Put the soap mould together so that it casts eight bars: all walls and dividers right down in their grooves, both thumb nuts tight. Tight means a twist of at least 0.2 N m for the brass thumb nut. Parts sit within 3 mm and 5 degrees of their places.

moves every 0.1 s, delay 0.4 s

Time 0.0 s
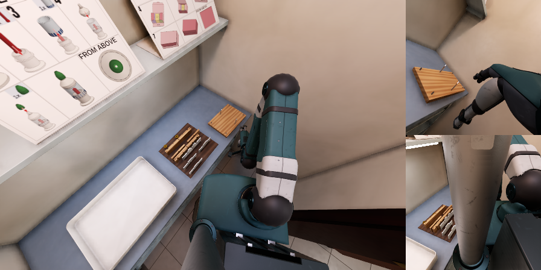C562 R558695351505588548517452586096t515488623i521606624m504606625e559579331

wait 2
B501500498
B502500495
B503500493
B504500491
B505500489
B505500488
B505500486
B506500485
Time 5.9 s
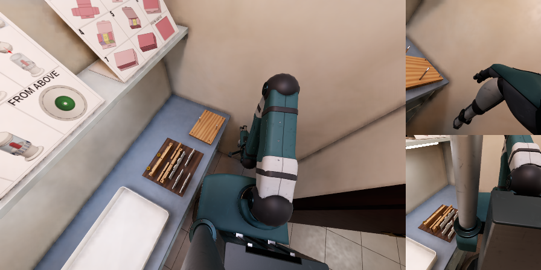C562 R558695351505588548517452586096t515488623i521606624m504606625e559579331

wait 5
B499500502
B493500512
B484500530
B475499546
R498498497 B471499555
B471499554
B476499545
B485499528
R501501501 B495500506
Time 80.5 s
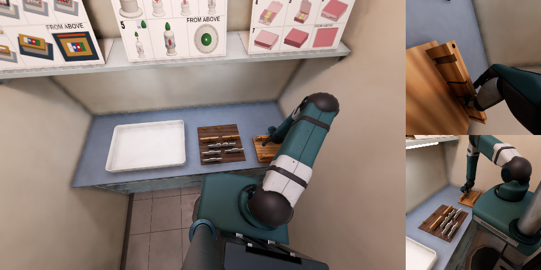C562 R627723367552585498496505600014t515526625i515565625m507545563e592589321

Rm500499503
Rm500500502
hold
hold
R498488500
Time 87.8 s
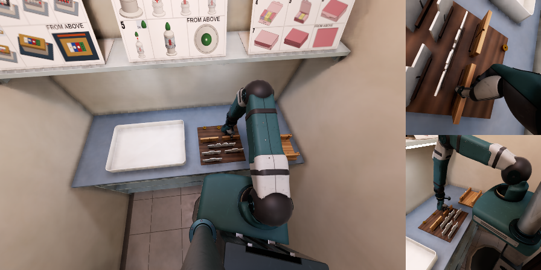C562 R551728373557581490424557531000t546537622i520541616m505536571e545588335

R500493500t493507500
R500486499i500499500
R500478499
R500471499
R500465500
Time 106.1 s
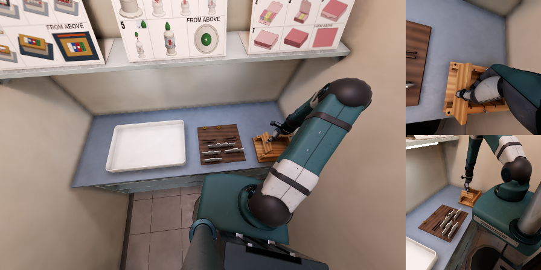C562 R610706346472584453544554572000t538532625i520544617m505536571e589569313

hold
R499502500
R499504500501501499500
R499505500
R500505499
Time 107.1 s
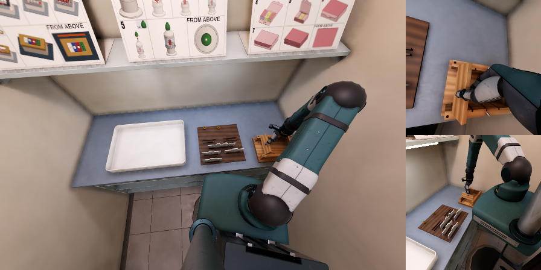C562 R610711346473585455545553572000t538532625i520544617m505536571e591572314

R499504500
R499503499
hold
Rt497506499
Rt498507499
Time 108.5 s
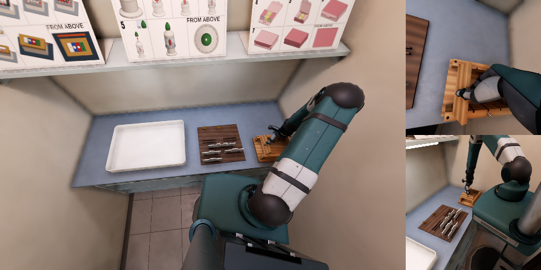C562 R610712346473585455545553572000t540533624i520544616m505536571e591574315

R500496500500500500500
hold
hold
hold
hold
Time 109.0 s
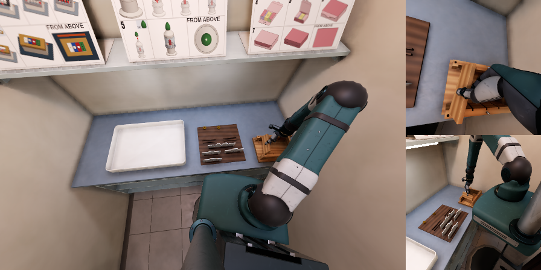C562 R610710346473585455545553572000t540536624i520545617m505536571e591571314

R500490500500499500500
R500482500501498499500
R499484500502495498500
R498492501502492498500
R497496502502491497500
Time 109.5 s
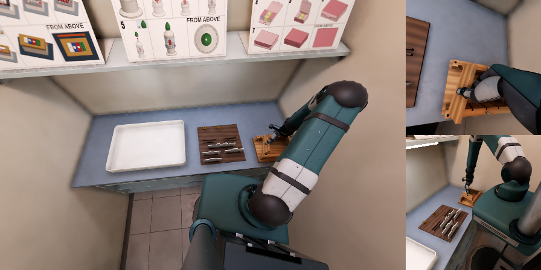C562 R610710346473585455545553572000t541537623i520545617m505536571e590571314

R498498502503491497500
R498501500502492497500
R498506500502493498500
R499511500
R500513500
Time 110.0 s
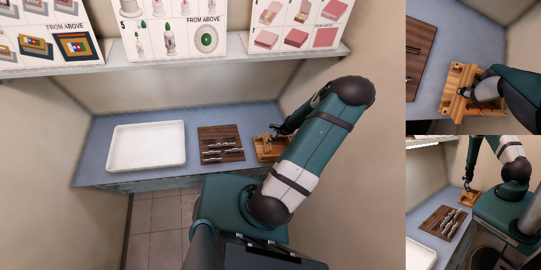C562 R609704346482588455537548579000t541537623i520545617m505536571e588566311

R500509500
R500503500
hold
hold
R500500500500499500500
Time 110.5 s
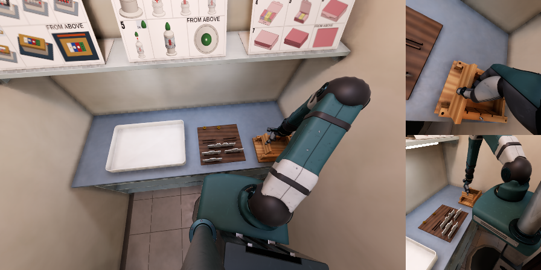C562 R609708346488589456532546583000t541537623i520545617m505536571e588568313

hold
hold
R499500500501499499500
R499500501501498499500
R499502501501498499500
R500503500
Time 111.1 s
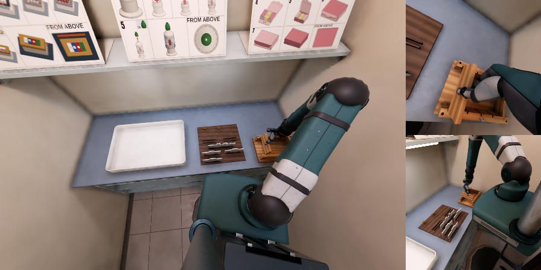C562 R609708346489589456532546583000t541537623i520545617m505536571e588569313

R500503499
R500503498
R500503498
R499503499
R499504500
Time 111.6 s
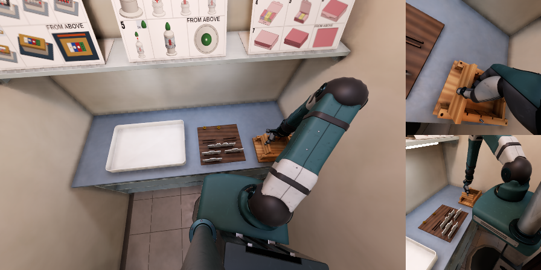C562 R609709346491590457530544585000t541537623i520545617m505536571e588569313

R499504500
R500502500
R500501500
hold
hold
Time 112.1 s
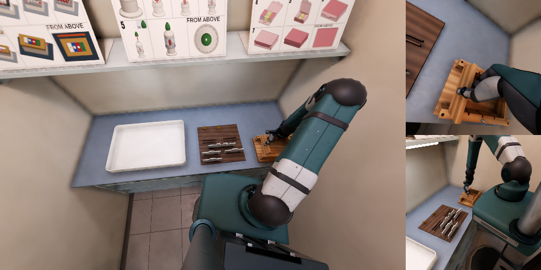C562 R609711346491590457530544585000t541537623i520545617m505536571e589570314

hold
R498501500
R495502500
R494503501
R495504501
R497507501t494499501
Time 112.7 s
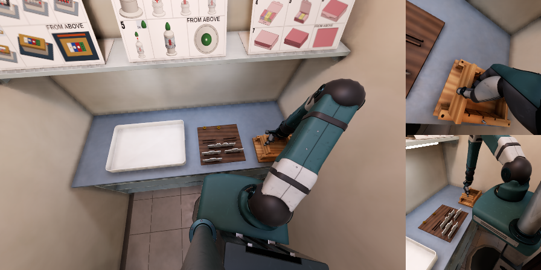C562 R609712346491590457530544584000t541537623i520545617m505536571e589571314

R498510500500500500500t492499501
R498512500t492499501
R498513501t493501500
R498515500t493503500i500498499
R498515500i500499499
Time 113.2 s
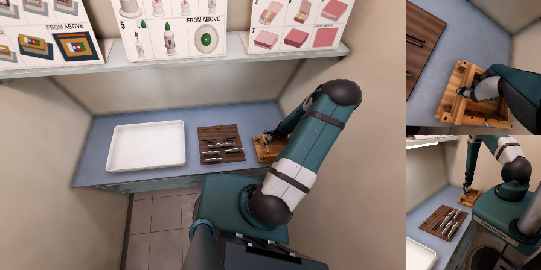C562 R607714346491590457530544585000t542537623i520544617m505536571e588572316

R498514500
R498511500
hold
hold
hold
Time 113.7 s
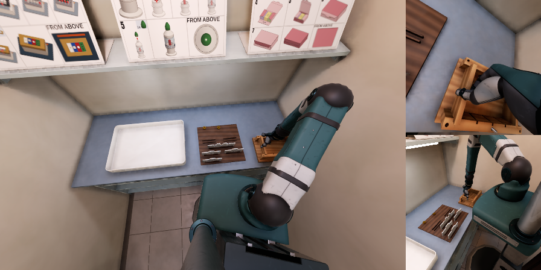C562 R607721346491590457530544585000t541534623i519543616m505536571e589578318

Rt496502500
hold
Rt495502500
Rt493502501
R499501499
Rt492502501
Rt502495499i500499500
Rt512492496
Rt511489496
Rt510495497i500500499
Rt508502497
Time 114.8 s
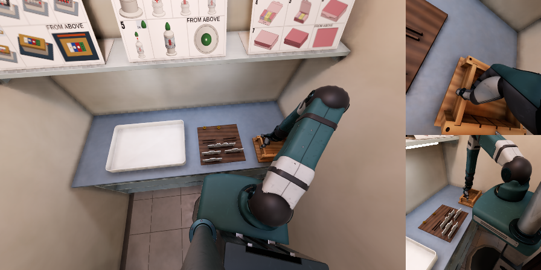C562 R607724346491590457530544585000t541535623i519544616m505536571e590580319

Rt507506498
Rt507506497
Rt508504497i501500501
Rt508503496
Rt507503496i500499501
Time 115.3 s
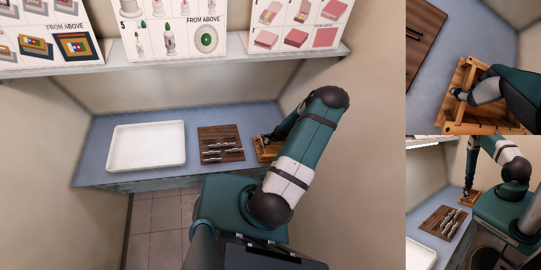C562 R607724346491590457530544585000t555526618i519544615m505536571e590580319

Rt505502497
Ri499499500
R498501499
R498500499i500499499
R500494499
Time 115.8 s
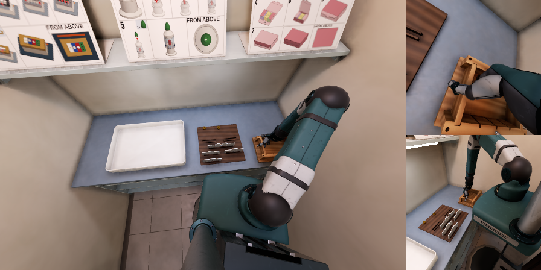C562 R607724346491590457530544585000t567533613i520544616m505536571e590580319

R501486499i500499498
R501473500i501498497
R496466501500497500500t499499501i500499499
R476472505500485498500t497499502i500501502
R454483509500472496500t496498503i500501503
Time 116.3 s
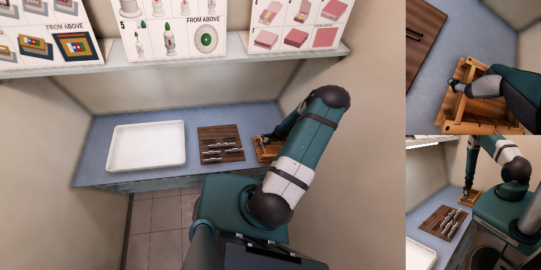C562 R607722346491590457530544585000t570534611i519544616m505536571e590580319

R440492512499465496500
R436497513499462495500t498499502
R434499511500461495500t498500501
R433500511501462495500i501500501
R431500510501462495500
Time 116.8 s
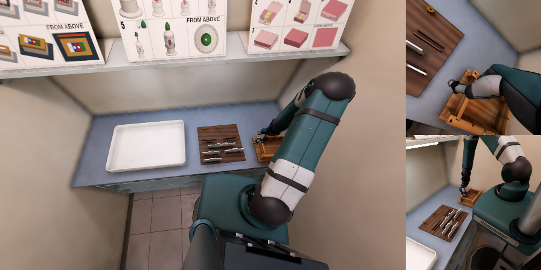C562 R594709349507590457507543590000t566533614i520543617m505536571e581567317

R431500509501462495500
R432500508502463495500
R436502506502465496500
R453508504501475497500
R472514502501486498500
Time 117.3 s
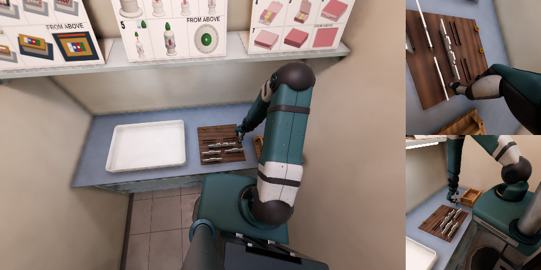C562 R565708355539588473455544577000t564532615i520543618m505536571e557565323

R487511501501494500500
hold
hold
R499500500500500500500
hold
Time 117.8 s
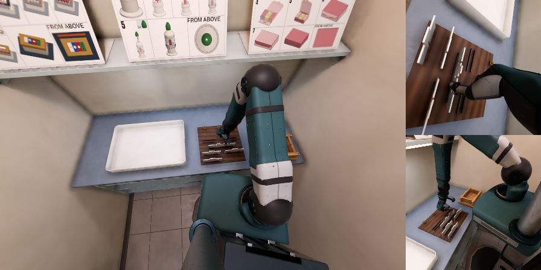C562 R540711359553585499425547546000t564532615i521543618m505536571e538567325

R500500500
hold
hold
R500508499t501499500
R501516497
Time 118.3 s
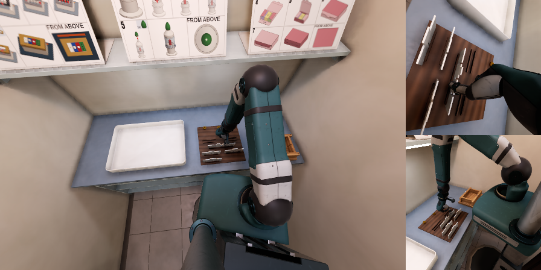C562 R538712359553585500424547545000t564532615i521543618m505536571e537568325

R501520497
R500519497t501499500
R500515496t501499500
R500510496t501499500
Rt501499500
Rt501499500
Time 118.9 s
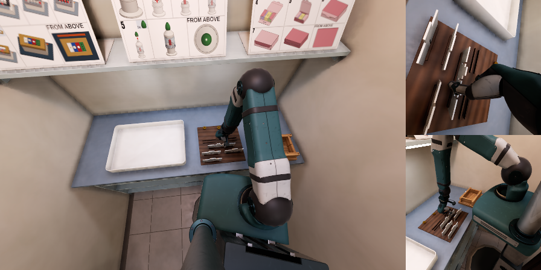C562 R538718358553585500424547545000t565532615i521543618m505536571e537573328

Rt501498500
hold
Rt491496504
R500501500t491495504
Rt490509503
R500500500t490511502
Rt490511502
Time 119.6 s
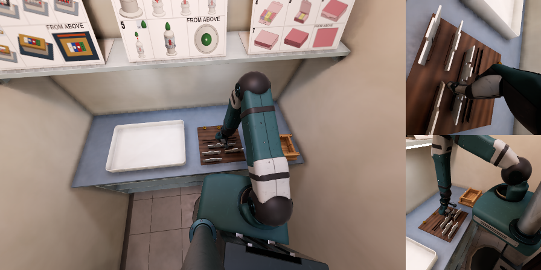C562 R538722357553585500424547545000t567529615i521543618m505536571e536577330

Rt490505502
Rt491502502
Rt491501502
Rt491501502
Rt491500502
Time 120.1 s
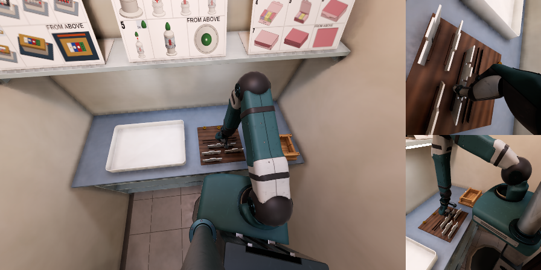C562 R538723357553585500424547545000t553535620i521543618m505536571e536577330

Rt491499502
Rt490499501
Rt490499501
R500499500t490499501i499499499
R500493500
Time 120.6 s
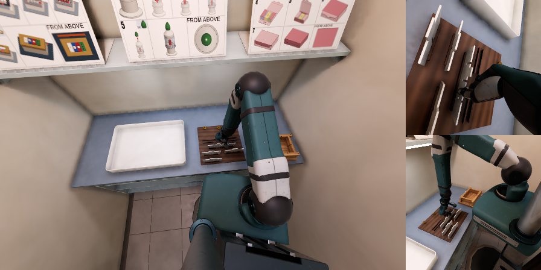C562 R538723357553585500424547545000t537538624i521543618m505536571e536577330

R500486499t490501500
R500478499
R500471500
R500465500
R500463500
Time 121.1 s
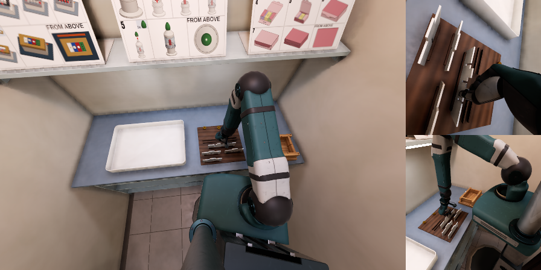C562 R538722357553585500424547545000t533536625i520543618m505536571e536576329

R501468500
R501476500
R501487500
hold
hold
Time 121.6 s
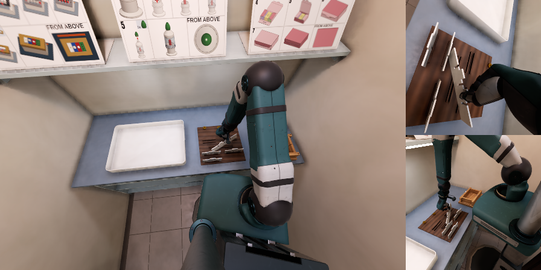C562 R538705357553585501424547545000t529534625i520545618m505536571e537562321

hold
R502488500
R506478501499501500500
R526482502497505499500
R547492504494508498500
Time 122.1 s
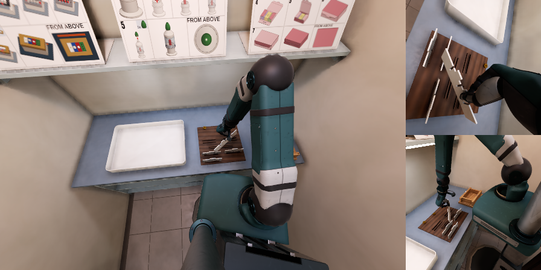C562 R538699357553585500424547545000t528534625i520545618m505536571e538557317

R560500506493510498500
R565503506493510499500
R566504504493510499500
R567505504492511500500
R568505504492511501500
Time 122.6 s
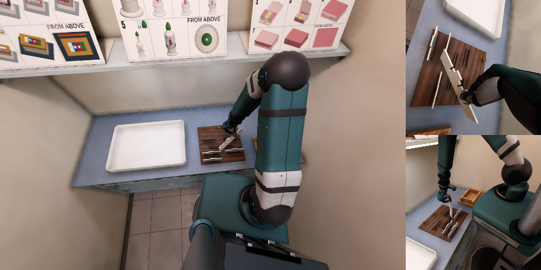C562 R549692357554584493428550548000t527533625i520545618m505536571e545553314

R569506504493511501500
R568506502493510502500
R567506502493510502500
R567507502494510503500
R567508501494510503500
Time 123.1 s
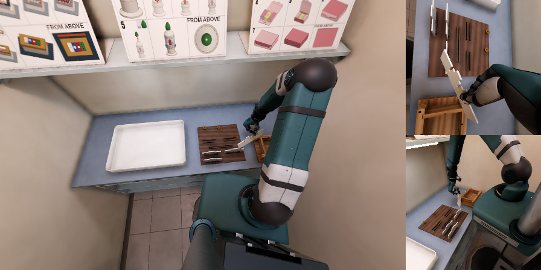C562 R579694359551582473437557553000t527533625i520545618m505536571e565559317

R563509500494510503500
R555510500495509503500
R534515500497506502500
R512518501
R501512501
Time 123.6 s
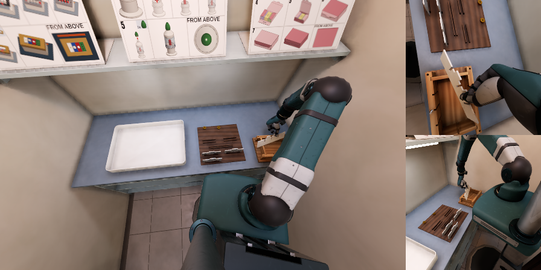C562 R618698359538579452445561557000t527533625i520545618m505536571e586574318

R499504501
hold
hold
R499500500
hold
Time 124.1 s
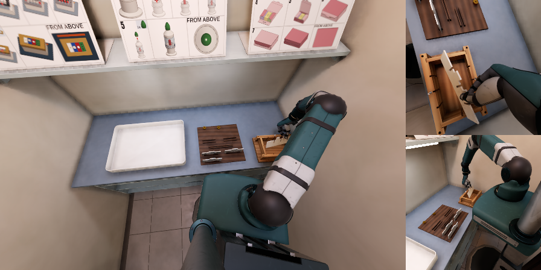C562 R634705359531578445449562559000t527533625i520545618m505536571e596589319

hold
hold
R501500500500501500500
R501500500500503500500
R501500500500504500500
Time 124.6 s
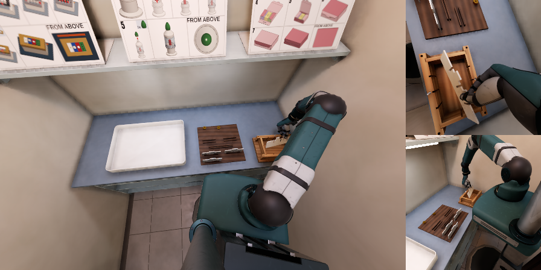C562 R634705359531578445449562559000t527533625i520545618m505536571e595588319

R501500500500503500500
R500500500500503500500
R500499500500504499500
R501499500500504499500
R501500499500503500500
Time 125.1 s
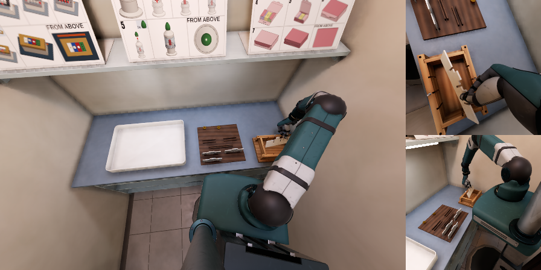C562 R634705359529578444451562561000t527533625i520545618m505536571e596589319

R501500499500503500500
R500500500500503500500
R500499500500504500500
R500499500500504500500
R501500500500503500500
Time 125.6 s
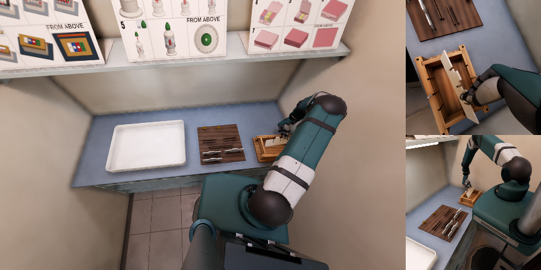C562 R634705359527577442455563564000t527533625i520545618m505536571e596589319

R501500500500503500500
hold
hold
hold
R500503499500501500500
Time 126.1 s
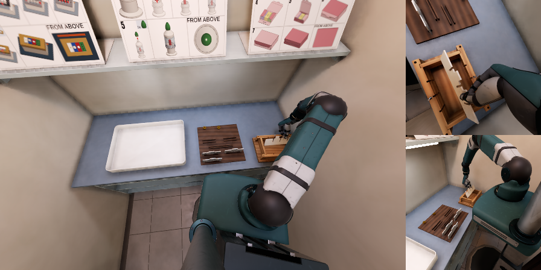C562 R634705359523577441460563566000t527533625i520545618m505536571e596589318

R500505499500502500500
R500505500
R499504500
R498503500
R498503499
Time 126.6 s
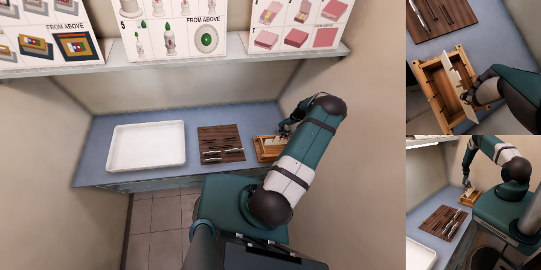C562 R635706358522577440462563567000t527533625i520545618m505536571e597589318

R499503499
R500504499
R500505499
R500505498
hold
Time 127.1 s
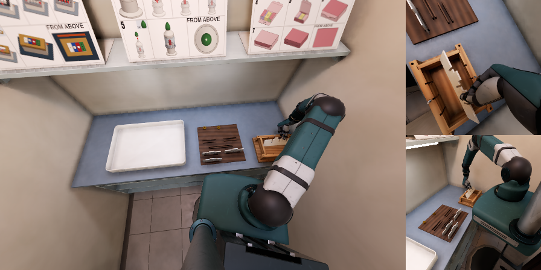C562 R634707358521577440462563568000t527533625i520545618m505536571e597591319

hold
hold
hold
hold
R500501496
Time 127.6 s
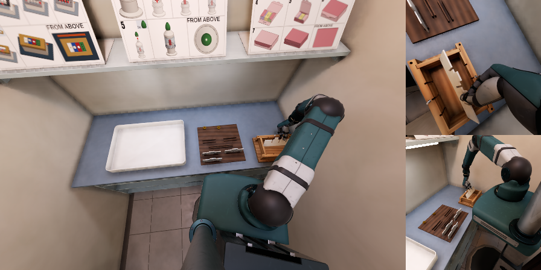C562 R634709358521577440462563568000t526532625i520545618m505536571e597592319

R500500493
R501500492
R501500492
R500500492
R500500492
R500501491
R500502492t501508499
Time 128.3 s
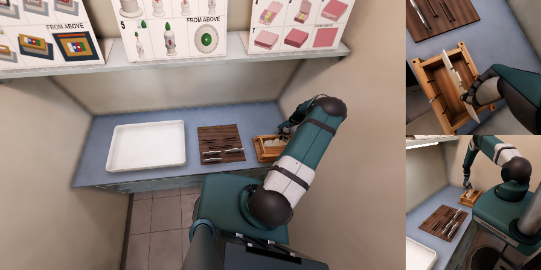C562 R634709356521577440462563568000t525532626i520545619m505536571e597590318

R500505494t501509499i500497499
R500508497t501511498
R500512499t501513497
R500514500t501513497
R500516500t501514496
